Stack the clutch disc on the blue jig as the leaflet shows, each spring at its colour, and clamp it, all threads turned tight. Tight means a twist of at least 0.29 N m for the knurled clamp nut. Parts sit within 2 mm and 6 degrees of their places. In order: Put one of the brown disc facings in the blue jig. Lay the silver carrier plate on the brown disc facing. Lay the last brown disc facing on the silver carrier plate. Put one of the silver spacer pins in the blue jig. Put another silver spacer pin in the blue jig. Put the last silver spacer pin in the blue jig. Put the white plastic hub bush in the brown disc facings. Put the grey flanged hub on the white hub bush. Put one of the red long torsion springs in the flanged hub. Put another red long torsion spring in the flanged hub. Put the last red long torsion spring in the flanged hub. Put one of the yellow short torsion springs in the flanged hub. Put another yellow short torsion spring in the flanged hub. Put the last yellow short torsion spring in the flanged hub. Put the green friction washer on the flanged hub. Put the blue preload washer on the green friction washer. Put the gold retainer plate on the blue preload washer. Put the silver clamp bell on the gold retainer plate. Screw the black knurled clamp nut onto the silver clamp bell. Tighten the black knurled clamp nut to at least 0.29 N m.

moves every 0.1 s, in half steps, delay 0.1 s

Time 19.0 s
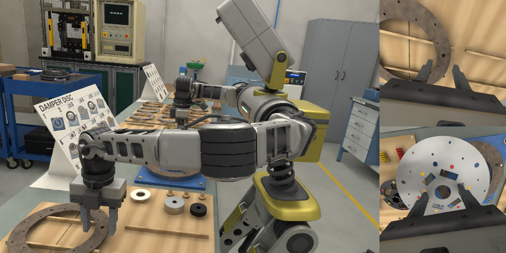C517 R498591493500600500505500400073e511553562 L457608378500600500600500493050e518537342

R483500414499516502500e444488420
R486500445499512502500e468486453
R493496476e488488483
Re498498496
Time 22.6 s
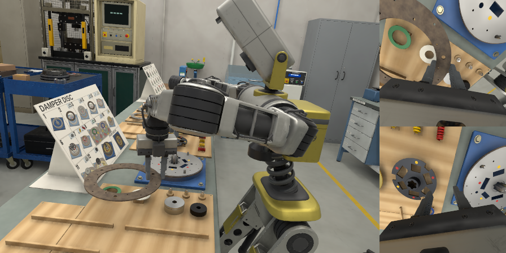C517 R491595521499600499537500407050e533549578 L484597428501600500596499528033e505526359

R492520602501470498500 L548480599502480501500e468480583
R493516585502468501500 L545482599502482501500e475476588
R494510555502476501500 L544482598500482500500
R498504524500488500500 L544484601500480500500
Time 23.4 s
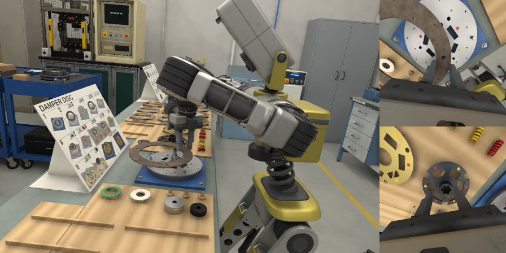C517 R490599543500600500559500419050e550547583 L505591472500600499584500555033e496519400

L535544583500482500500e510518591
L528546570500482500500e512524580
L518534548502486501500
L508514522502492501500
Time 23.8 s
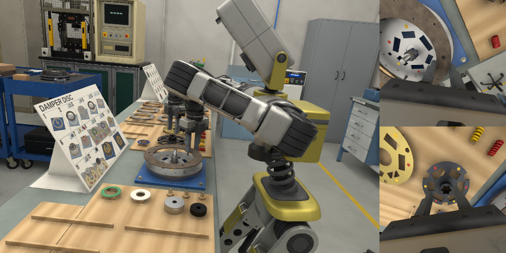C517 R490599543500600500559500419050e550547583 L512600489501600499576500566033e499522420

hold
hold
L498500499
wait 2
L498504499
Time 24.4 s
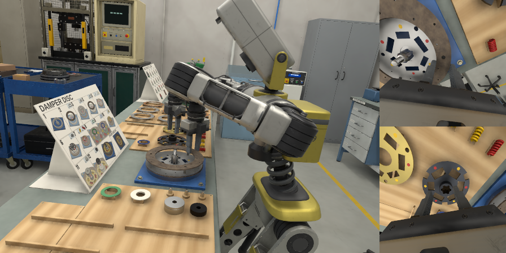C517 R490599543500600500559500419050e550547583 L512601490500600500574500567033e499524423

L498510499500502500500
L498516499
L500518500
L500518500499500502500
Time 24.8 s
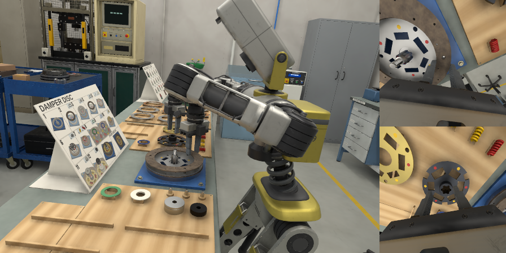C517 R490599543500600500559500419050e550547583 L512603490501600500575499567033e499525423

L498518499
L498512499
hold
hold
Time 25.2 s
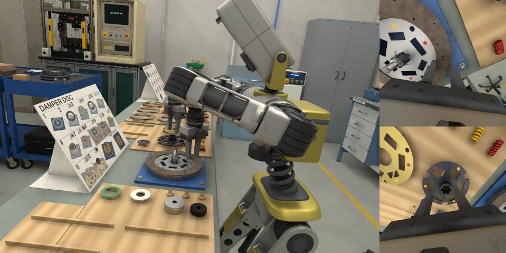C517 R490599543500600500559500419050e550547583 L512606490500600500574500567033e499526424

L500500500
hold
hold
hold
L500500500500500500510
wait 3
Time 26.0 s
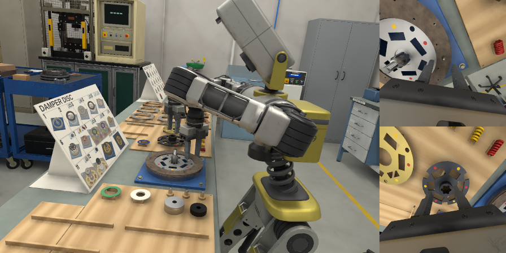C517 R490599543500600500559500419050e550547583 L512606490500600500574500567043e499527424

L500490500
L500468500
L492446488500502500483
L473430457
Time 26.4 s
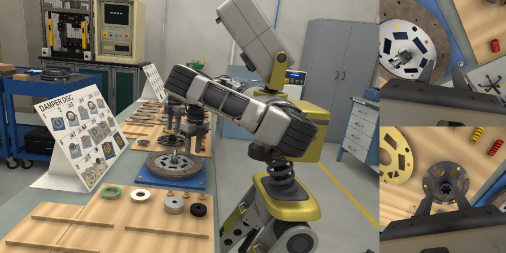C517 R490599543500600500559500419050e550547583 L512602490500600500575500567043e499525423

L455434429500504500500
L441460408e490476399
L437488397498504499500e492490393
L435508393498504499500e495508395
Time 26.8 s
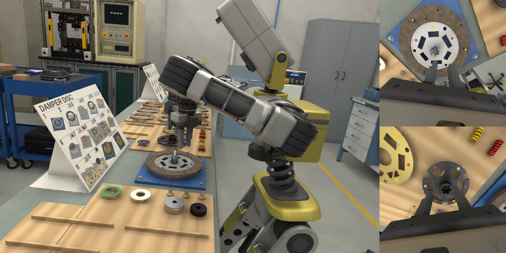C517 R490599543500600500559500419050e550547583 L501590474500600501576500565026e497519407

L434522394500504500500e500518399
L436532395499504502500
L437538397497504500500
L437540397498504499500
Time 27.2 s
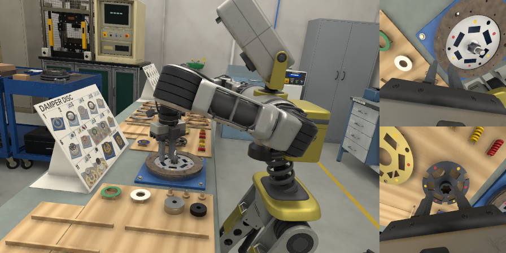C517 R490599543500600500559500419050e550547583 L487596451500600500578500562026e497522384

L439538404500504500500
L448532418499504502500e519520443
L463522441499504502500e515510463
L480510471e507502485
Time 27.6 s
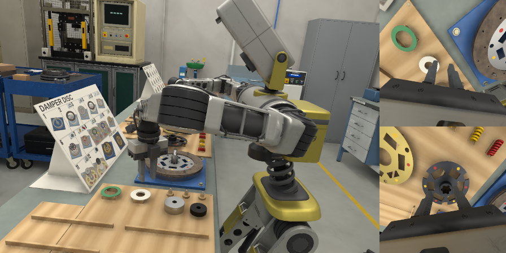C517 R490599543500600500559500419050e550547583 L475603431500600500580500560026e500529368

hold
hold
hold
hold
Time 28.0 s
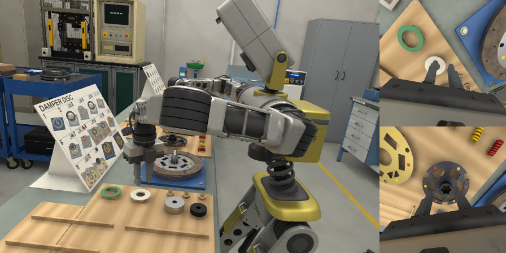C517 R490599543500600500559500419050e550547583 L474604429500600500581500559026e501529366

B497500500
B486500500
B471500500
B459500500
B456500500
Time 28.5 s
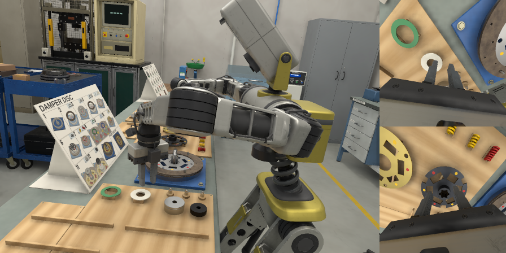C517 R495600543500600500559500419050e556547583 L479604430500600500581500559026e507529366

B462500500
B477500500
hold
hold
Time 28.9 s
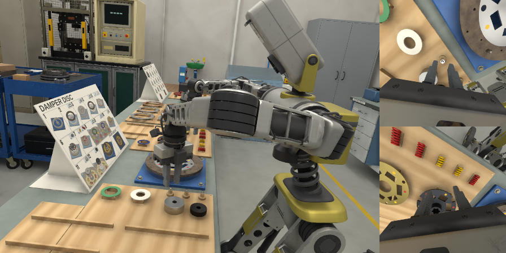C517 R512599544499600500559500419050e572547584 L496604430500600500581500559026e523529367

hold
hold
hold
hold
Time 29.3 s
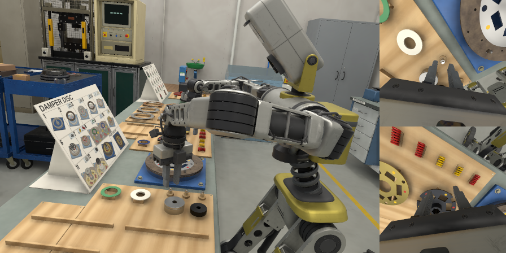C517 R511599544500600500559500419050e571547583 L495604430500600500581500559026e522529367

L499510502
L499520502
L497522500
L497518500
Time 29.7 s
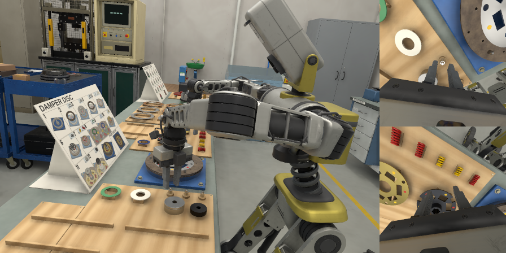C517 R511599544500600500559500419050e571547583 L495606430500600500581500559026e522530367

L500518500
L500516500
L500510500
hold
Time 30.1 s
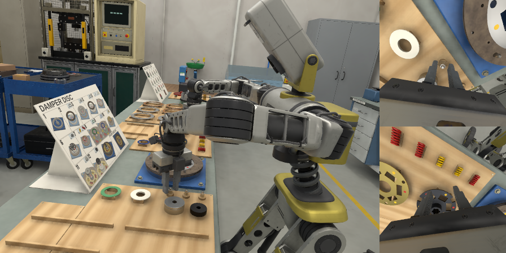C517 R511599544500600500559500419050e571547583 L495610430500600500581500559026e521532367

hold
hold
L500500500500500500474
hold
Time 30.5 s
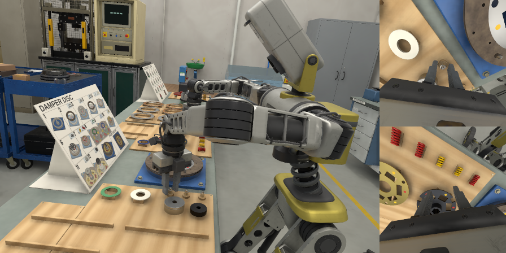C517 R511599544500600500559500419050e571547583 L495610430500600500581500559024e521532367

hold
hold
L500490500
L500476500
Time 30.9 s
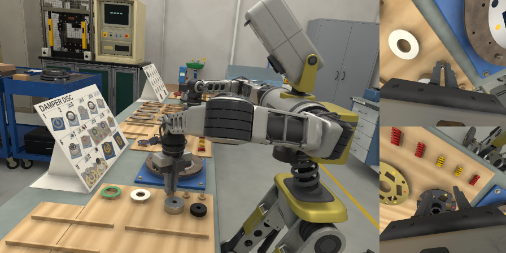C517 R511599544500600500559500419050e571547583 L495610430500600500581500559011e521532367

L498464522
L493460562
L489458592e475478578
L487458604e476478592
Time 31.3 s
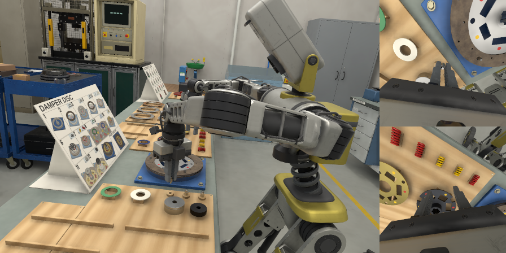C517 R511599544500600500559500419050e571547583 L494603439500600500581500559011e520530372

L487456604e481484596
L487456604e487490595
L489458605e494490599
L488462606
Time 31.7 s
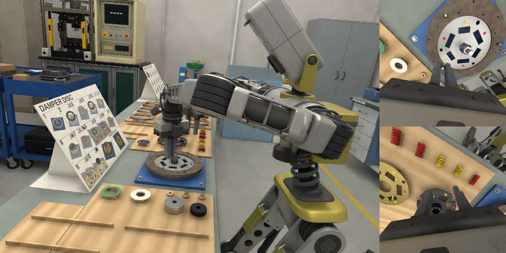C517 R511599544500600500559500419050e571547583 L491593461500600500581500559011e516526392

L487488601
L488532594
L489558579
L492558560
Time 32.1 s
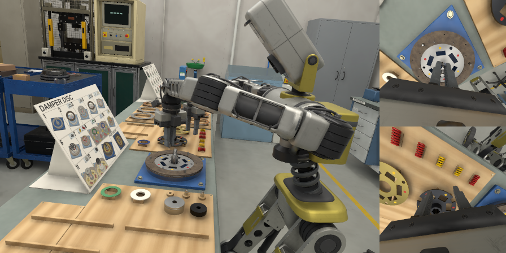C517 R511599544500600500559500419050e571547583 L489594483501600499581500559011e516529415

L495542537
L497520516
hold
hold
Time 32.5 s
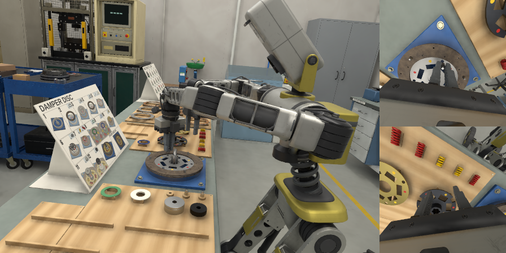C517 R511599544500600500559500419050e571547583 L488601490500600500581500559011e518537425

hold
hold
hold
L498500499
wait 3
L499510502
L499518502e502504504
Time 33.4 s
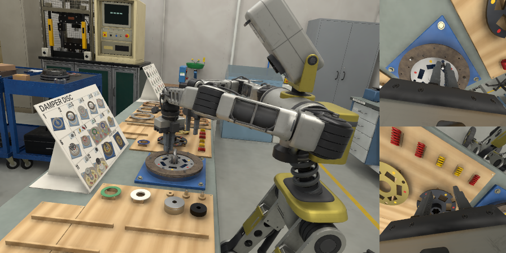C517 R511599544500600500559500419050e571547583 L488601490500600500581500559011e518537425

L499520502
L500516500
L500512500
hold
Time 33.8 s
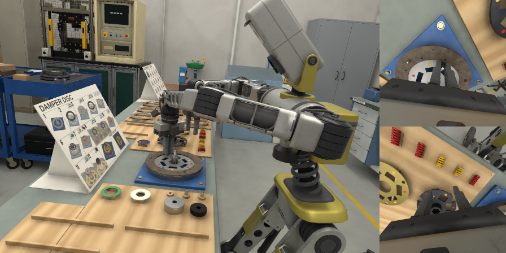C517 R511599544500600500559500419050e571547583 L488605490500600500581500559011e518538426

hold
hold
L500502500500500500510
L500502500500500500508
hold
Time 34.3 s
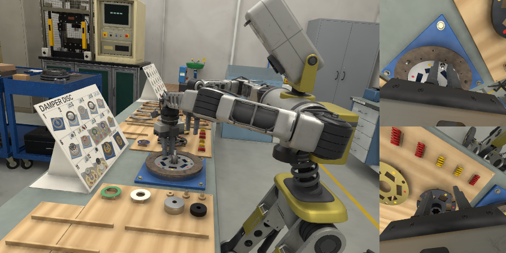C517 R511599544500600500559500419050e571547583 L488605490500600500581500559021e518538426

hold
L500488500
L500468500
L505446481500500500507
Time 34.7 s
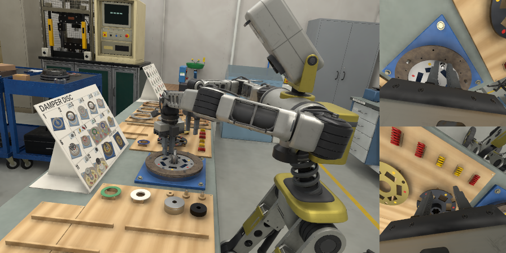C517 R511599544500600500559500419050e571547583 L488604490500600500581500559019e518538426

L515434450
L525442422e488442407
L532464405e492450393
L535490394e497468387
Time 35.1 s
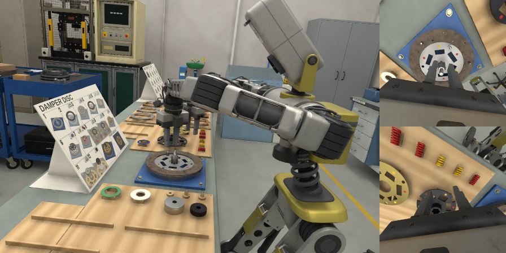C517 R511599544500600500559500419050e571547583 L492591478499600500581500559026e516528413

L536512393e503486389
L535528394e509496394
L534538396e514502401
L535542397
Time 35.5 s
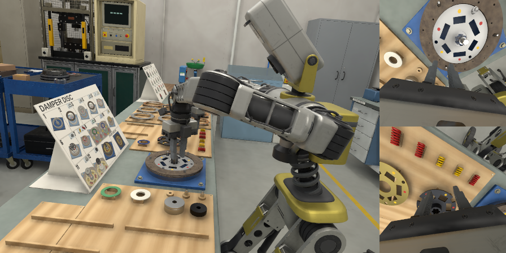C517 R511599544500600500559500419050e571547584 L499595455499600500581500559026e517524389

L535542397
L532540407
L525532425
L518522450
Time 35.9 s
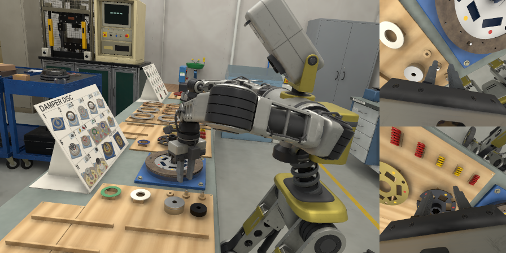C517 R511599544500600500559500419050e571547584 L506603434500600500581500559026e522527369

L508510478
hold
hold
L500500500
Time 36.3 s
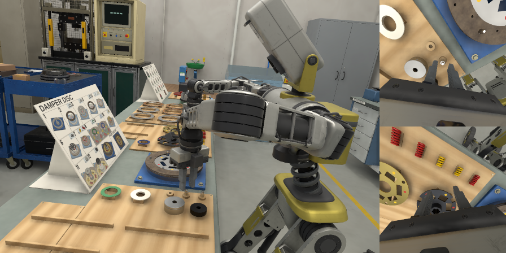C517 R511599544500600500559500419050e571547584 L507605429500600500581500559026e525528363

hold
L500510500
L497518500
L497524500e495506506
L500522500
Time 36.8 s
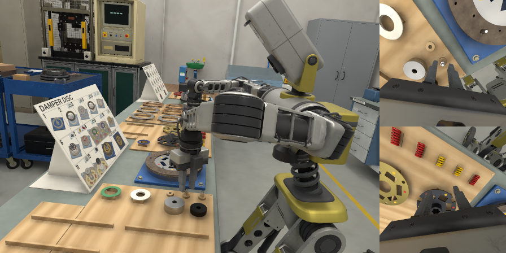C517 R511599544500600500559500419050e571547583 L507607429500600500581500559026e524529363

L500512500
hold
L500500500
hold
L500500500500500500474
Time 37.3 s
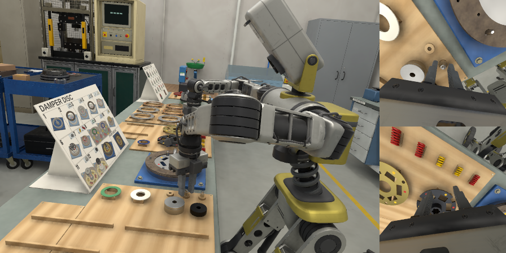C517 R511599544500600500559500419050e571547583 L507610429500600500581500559026e524530364

hold
hold
hold
L500498500
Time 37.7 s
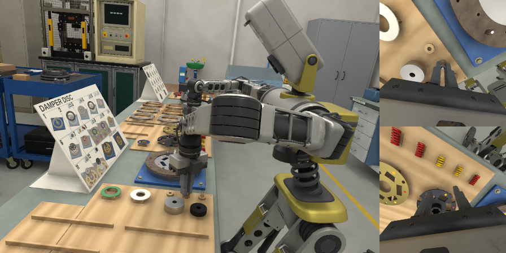C517 R511599544500600500559500419050e571547583 L507610429500600500581500559011e524530364

L500484500
L496470505
L479466532
L459470562
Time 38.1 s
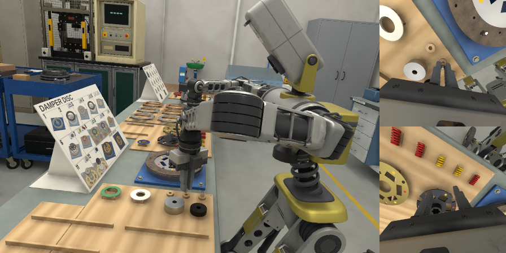C517 R511599544500600500559500419050e571547583 L506606430500600500581500559011e524529364

L448474579
L446478585e470496587
L446486585e475502588
L444494584e480508587
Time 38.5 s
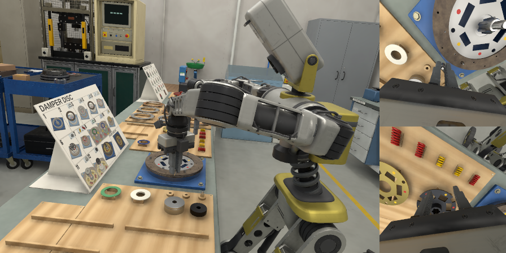C517 R511599544500600500559500419050e571547583 L495601448501600500581500559011e518528379

L453504570
L464506553
L480504528
hold
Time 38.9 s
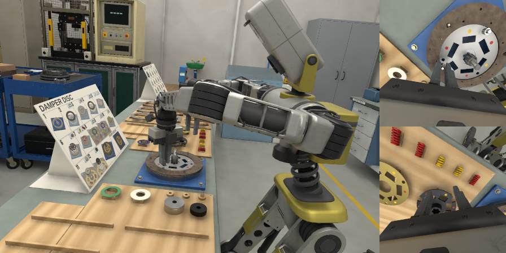C517 R511599544500600500559500419050e571547583 L486601461501600500581500559011e514531396

hold
hold
L500500500
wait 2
L500508500
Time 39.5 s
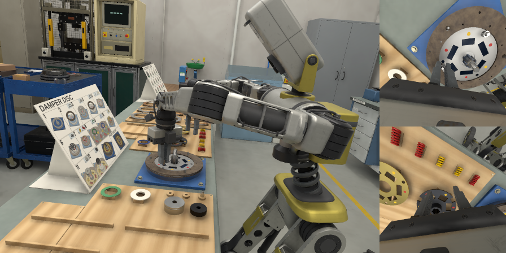C517 R511599544500600500559500419050e571547583 L486601462500600500581500559011e514531397

L499516502
L499520502
L500518500
L500512500
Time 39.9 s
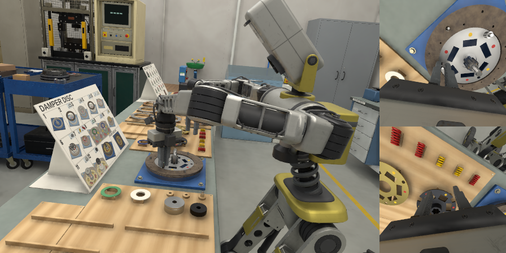C517 R511599544500600500559500419050e571547583 L486604462500600500581500559011e514533398

hold
hold
L500500500500500500510
L500500500500500500508
hold
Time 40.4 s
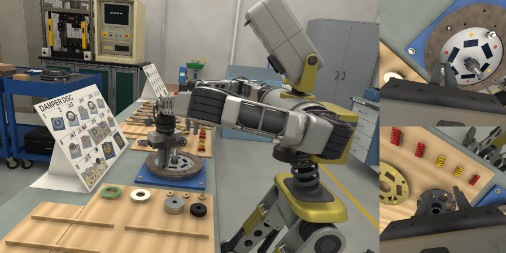C517 R511599544500600500559500419050e571547583 L486605462500600500581500559011e514533398

hold
L500498500
L500482500
L505466494500500500507
L534472465
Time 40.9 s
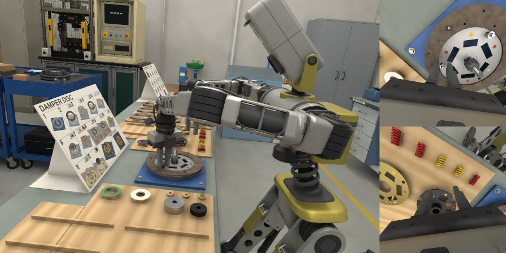C517 R511599544500600500559500419050e571547583 L486604462500600500581500559019e514533398

L566488435e516468420
L583502418e523470405
L588508415
L588514415
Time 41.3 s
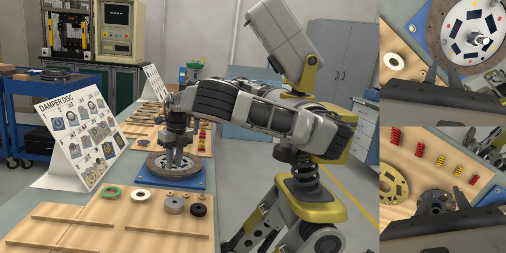C517 R511599544500600500559500419050e571547583 L498600450499600500581500559026e517527383

L587520416
L577520428
L561516444e529498446
L534510468
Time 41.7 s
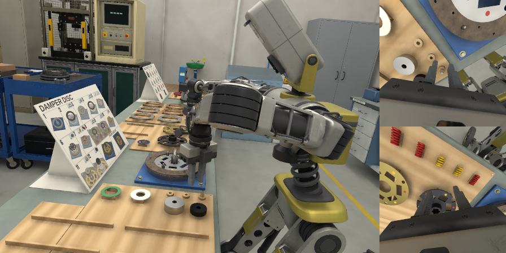C517 R511599544500600500559500419050e571547583 L516604433499600500581500559026e524526365

L512504489
L501502498
hold
hold
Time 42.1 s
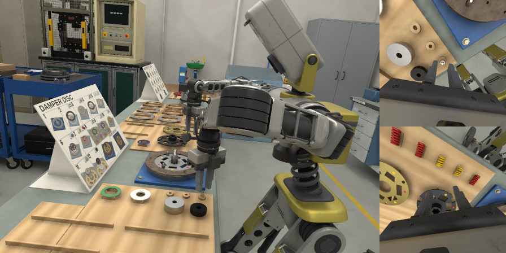C517 R511599544500600500559500419050e571547584 L520605429500600500581500559026e526526361

L500510500
L497520500
L497524500
L500520500
